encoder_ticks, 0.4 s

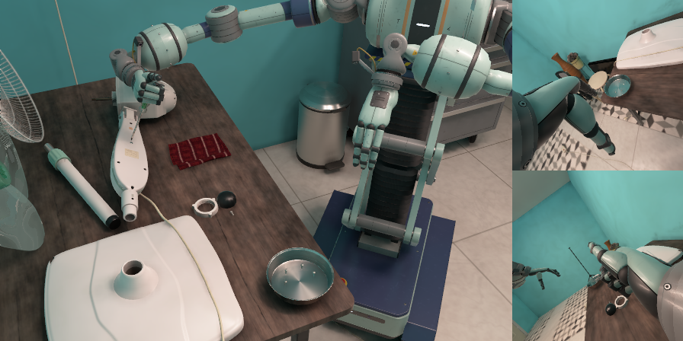R joints 45 71 -43 39 -17 97 151, 467 -552 237, -11 96 -27, 96 17 21, 0, tips 68 94 80, 22 39 60, 5 37 58, -12 34 51. L joints 92 14 -81 107 56 -99 87, 518 -41 252, 0 0 -100, -100 0 0, 96, tips 15 12 123, 21 -106 124, 4 -106 125, -13 -107 122. Torso joints 347. Camera 1496 97 982, -71 -29 -64, -38 93 0
2555,2858,1561,2492,1859,3151,3768,0,68,94,80,22,39,60,5,37,58,-12,34,51,3096,2212,1127,3262,2690,926,3037,96,15,12,123,21,-106,124,4,-106,125,-13,-107,122,347

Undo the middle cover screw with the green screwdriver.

2264,3021,1583,2786,2317,2775,3565,0,64,96,80,22,44,57,5,43,53,-13,39,47,3094,2213,1126,3262,2688,928,3037,96,15,12,123,21,-106,124,4,-106,125,-13,-107,122,348
